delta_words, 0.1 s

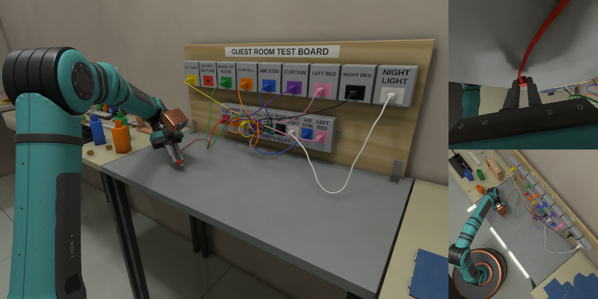R -188 409 887, 43 66 -62, 82 1 58, 16. Camera 446, -2 39 92, 100 5 0

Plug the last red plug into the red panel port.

R right 2 up 42 away 7 ccw 12 close 16
